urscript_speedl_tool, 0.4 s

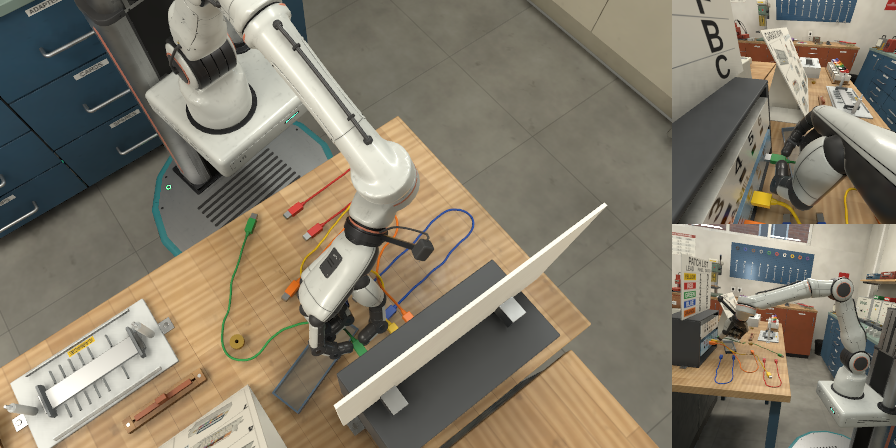R -4 886 176, 25 85 -46, -89 1 -46, 1, tips 27 50 154, 26 81 157, 9 64 89, -14 62 79, -31 60 72. Base. Camera 955, -4 91 41, 100 4 0

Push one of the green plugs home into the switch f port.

speedl(in_tool([0.015, -0.003, 0.010, 0.00, 0.00, 0.00]), a=5)
rq_move(255)
set_thumb([0.000, 0.004, -0.001])
set_index([0.000, -0.003, -0.001])
set_middle([0.000, 0.000, 0.000])
set_ring([0.000, 0.000, 0.000])
set_little([0.001, 0.000, 0.003])
set_base([0.000, 0.000, 0.000])
